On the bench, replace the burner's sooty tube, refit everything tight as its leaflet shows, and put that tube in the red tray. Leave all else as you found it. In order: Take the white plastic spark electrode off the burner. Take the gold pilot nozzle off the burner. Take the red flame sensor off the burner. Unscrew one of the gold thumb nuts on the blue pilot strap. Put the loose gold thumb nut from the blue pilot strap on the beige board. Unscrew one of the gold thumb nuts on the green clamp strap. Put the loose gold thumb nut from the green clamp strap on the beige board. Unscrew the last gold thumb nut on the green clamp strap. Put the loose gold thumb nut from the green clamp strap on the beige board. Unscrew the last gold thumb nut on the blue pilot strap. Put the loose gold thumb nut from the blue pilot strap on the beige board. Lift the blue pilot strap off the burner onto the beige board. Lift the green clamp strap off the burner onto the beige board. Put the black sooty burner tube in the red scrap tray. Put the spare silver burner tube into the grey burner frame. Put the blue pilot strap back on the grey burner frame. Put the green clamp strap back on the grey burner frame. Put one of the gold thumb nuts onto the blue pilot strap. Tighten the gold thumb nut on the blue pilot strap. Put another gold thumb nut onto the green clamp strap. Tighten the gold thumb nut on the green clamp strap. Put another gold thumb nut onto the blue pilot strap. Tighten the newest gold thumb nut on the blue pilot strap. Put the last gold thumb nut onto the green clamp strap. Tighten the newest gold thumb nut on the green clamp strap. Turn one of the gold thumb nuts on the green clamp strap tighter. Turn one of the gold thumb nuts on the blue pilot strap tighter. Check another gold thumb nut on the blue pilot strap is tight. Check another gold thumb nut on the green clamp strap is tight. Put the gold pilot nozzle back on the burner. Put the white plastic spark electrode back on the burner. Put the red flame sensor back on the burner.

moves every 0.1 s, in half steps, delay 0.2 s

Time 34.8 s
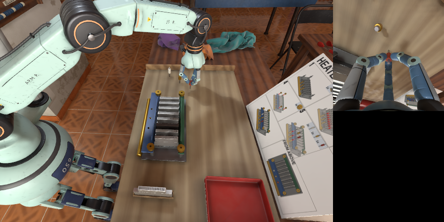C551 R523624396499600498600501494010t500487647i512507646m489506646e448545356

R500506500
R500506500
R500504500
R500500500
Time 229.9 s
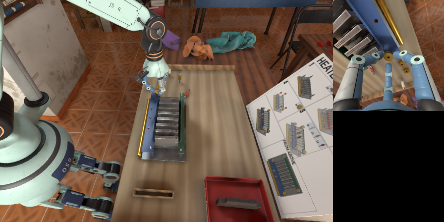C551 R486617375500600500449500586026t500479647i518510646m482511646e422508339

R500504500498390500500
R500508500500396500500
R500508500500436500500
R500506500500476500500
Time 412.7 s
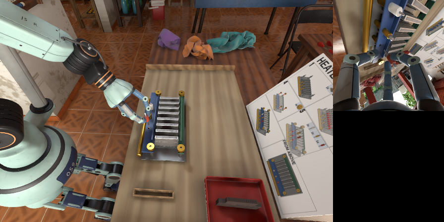C551 R475611335559576473573436478023t500468646i512506646m487505646e384503318

R502516500
R500512500
R500508500
hold
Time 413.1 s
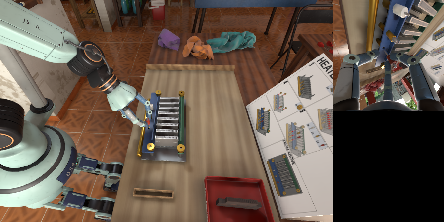C551 R475614334552582478579443475023t500468646i512506646m487505646e386503319

hold
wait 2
R500500502
R500502502
R500504500
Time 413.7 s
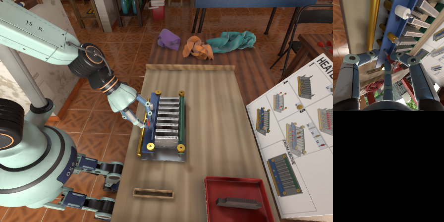C551 R475616334553582478579443475023t500468646i512506646m487505646e387504319

R500504500
R500504500
R500504500
R500504500
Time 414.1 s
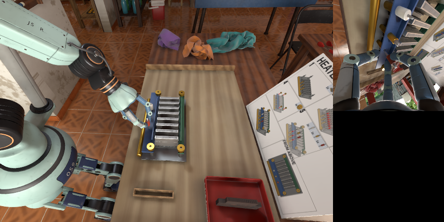C551 R475616334553582478578443475023t500468646i512506646m487505646e387504319

R500504500
hold
R500504500
hold
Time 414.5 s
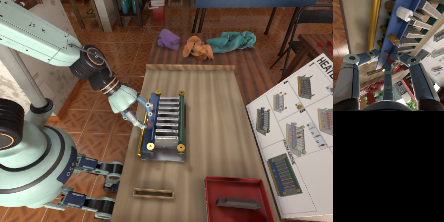C551 R475617334553582478579443475023t500468646i512506646m487505646e388504319

R500504500
hold
R500504500
R500504500
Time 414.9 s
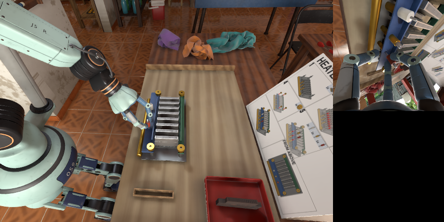C551 R475618334552582478579443475023t500468646i512506646m487505646e388504320

R500506500
R500508500
R500506500
hold
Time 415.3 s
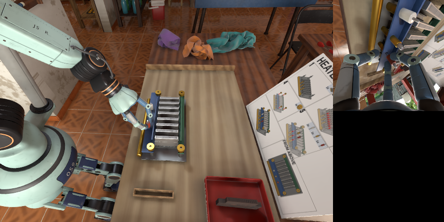C551 R475619334552582478579443475023t500468646i512506646m487505646e389504320

hold
R500502500t500506500i501502501m499503501
R500504500t500503500i499500500m502501500
R500504500t500510497i488494494m512495494
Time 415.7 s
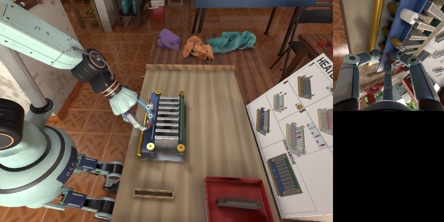C551 R475620334552582478579443475023t500469646i513506646m487506646e390504320

Rt500515493i478488486m522488486
R500502500i478489486m521489486
Rt500500503i508509502m492509502
Ri511511503m489512503
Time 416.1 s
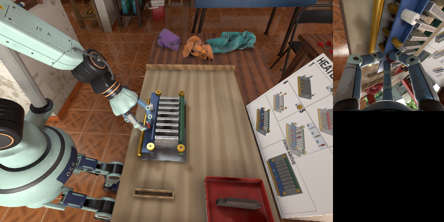C551 R475620334552582478579443475010t500482642i511501645m489500644e390504321

Ri512513502m487513503
Ri506506501m494507502
Ri500501500m500501500
R500498500i497498500m503499500
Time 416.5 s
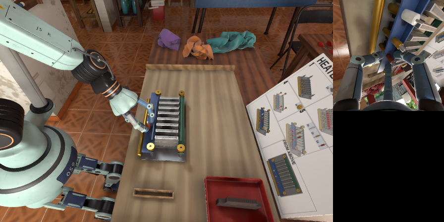C551 R475620334552582478579443475030t500479646i521512647m479511647e390504321

R496492501
R491482504m502499500
R487472505m501499500
R484466504500500502500
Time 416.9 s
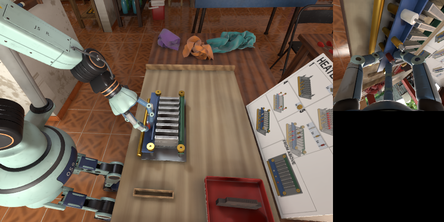C551 R474619334552582478579443475028t500479647i519511647m481511647e390504320

R492468500502496518500
R501470498504490534500
R511472495508484543500
R517476494512480551500
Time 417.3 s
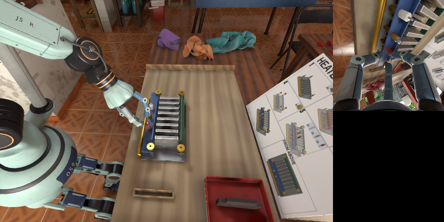C551 R472612335546587480584450476027t500479647i518511647m481511647e383503318

R523482494517478552500
R527496493518478547500
R525508494516480539500
R514508497509488522500
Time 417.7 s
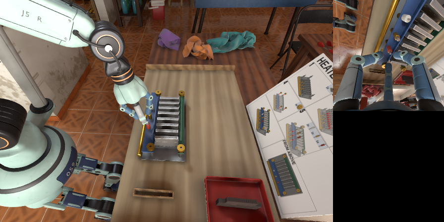C551 R475608334514599494598485486027t500479647i518511647m482511647e390504320

R504504499502496508500
R498500499
hold
R500502500
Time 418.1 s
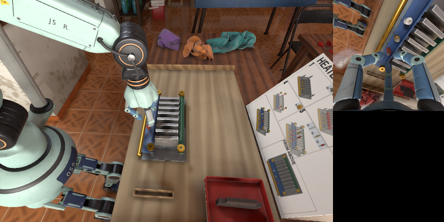C551 R477609334500600500600500493027t500479647i518511647m482511647e401507322

R502514500
R501528498
R501530498
R502524500
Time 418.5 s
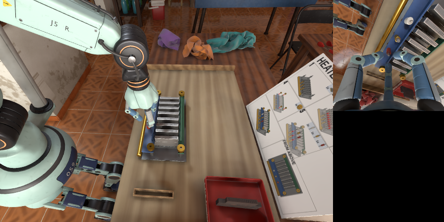C551 R478612333500600500600500493027t500479647i518511647m482511647e402508322

R500520500
R500518500
R500516500
R500512500
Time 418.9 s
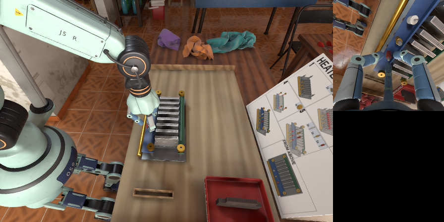C551 R478616333500600500600500493027t500479647i518511647m482511647e404508322

R500506500
hold
hold
Rt500505500i496497500m505497500
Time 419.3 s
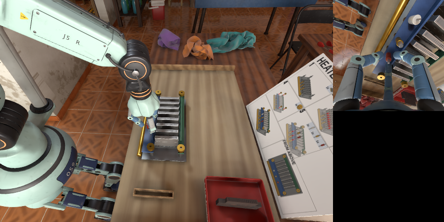C551 R478618333500600500600500493027t500479647i518511647m482511647e406509322

hold
Rt500505500i496497500m505497500
Rt500505500i495497500m505497500
Rt500505500i495497500m505497500
Rt500505500i495497500m505497500
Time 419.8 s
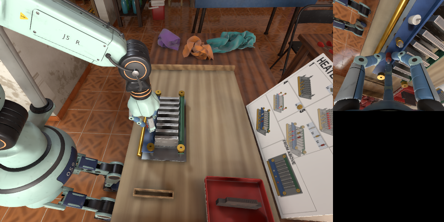C551 R478618333500600500600500493015t500485647i514508647m487508647e406509322

Rt500500499i499500499m506497499
Rt500510495i487493492m513493492
Rt500519489i476486483m523487483
Rt500520489i476486483m523487482
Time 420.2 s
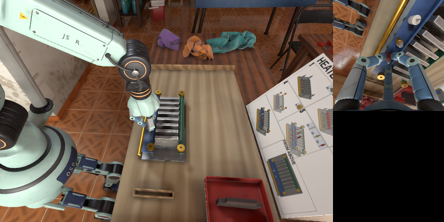C551 R478618333500600500600500493010t500486647i512507647m490506647e405509322

hold
Rm521488484
hold
hold
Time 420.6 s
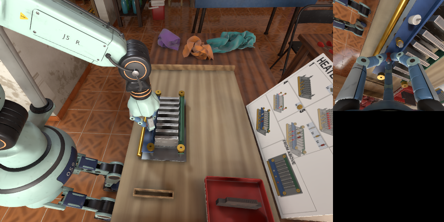C551 R478618333500600500600500493007t500488646i511507646m492505646e406509322

hold
R498500500
R498506500
R500514500
R500516500t500519489i476484482m522487483
R500520500t500521487i473483479m525485480
Rt500523485i471481476m527484477
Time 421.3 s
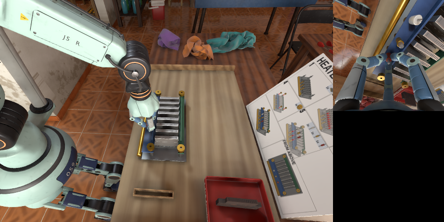C551 R478619333500600500600500493007t500488646i511507646m492505646e406509322

Rt500524484i469482475m529483475
R500510500
R500502500t500524485
R500498500
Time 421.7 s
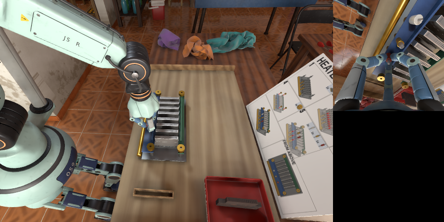C551 R478619333500600500600500493007t500488645i511507646m492505645e406509322

R500496502
Rt500519489i475485482m524486482
R500496500i476485483m523486483
Rt500521488i473484480m526485480
Rt500518490i477486484m522487484
hold
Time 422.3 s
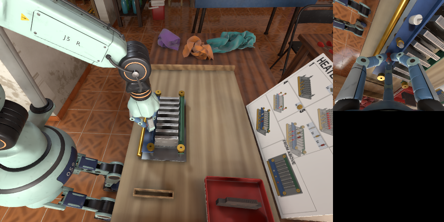C551 R478619333500600500600500493007t500488646i511507646m491505646e406509322

hold
R499496502
R499494502
Rt500519489i476485483m524486482
Rt500521487i473483479m526485478
Rt500524485i471482476m529483475
Rt500525484i469481474m530482473
R498500500m530483474
hold
hold
hold
R500500500
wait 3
R500496500500498500500t500518490i477486484m522487483
R500494502t500505497i493495496m507496496
R500494502500502500500t500499500i501500500m499501500
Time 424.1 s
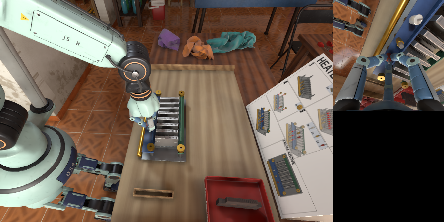C551 R478619333500600500600500493007t500488646i511507646m491505646e406509322

R500494500t500497500i503502500m498502500
Rt500495500i504503500m495503500
R498496500500498500500t500482499i516509499m483510499
R498490500t500477500i520511500m478512500
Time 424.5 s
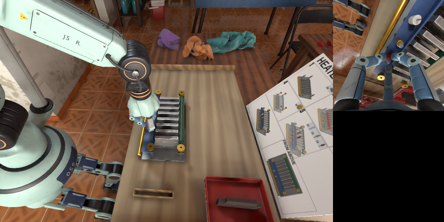C551 R478618333500600500600500493012t500486646i513508647m489507647e405509322

R500480500500500500500t500482500i516508500m482510500
R500466500
R498452499500498500500
R495424495500484500500m499500500
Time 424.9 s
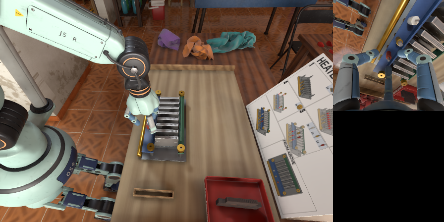C551 R478616333500600500600500494053t500464646i530518647m471517646e404508322

R487400491500468500500
R469402481500462500500
R449418467499458502500
R431452453499458502500
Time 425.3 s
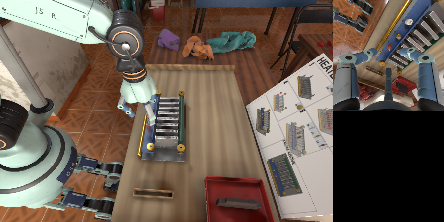C551 R476600332501600500600499506060t500462646i532519647m467519646e396506321

R423482444500462502500
R433496452500470502500
R453500468498480500500
R475502483
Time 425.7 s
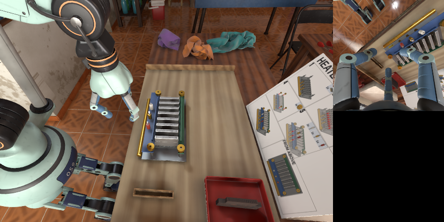C551 R463588323501600501593499536060t500462646i532519647m467519646e378503320

hold
hold
hold
hold
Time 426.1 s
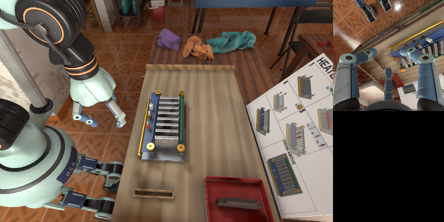C551 R456588319501600500590499544060t500462646i532519647m467519646e372502320

hold
R500502498
R500504498
hold
hold
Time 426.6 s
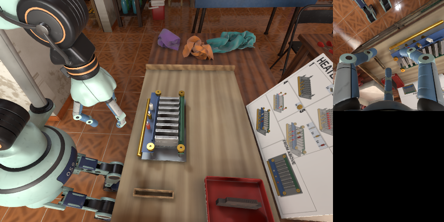C551 R456588318500600500590500544060t500462646i532519647m467519646e372502320

hold
hold
hold
hold
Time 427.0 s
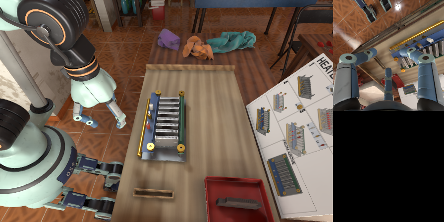C551 R456589318500600500590500544060t500462646i532519647m467519646e372502320

hold
hold
hold
hold
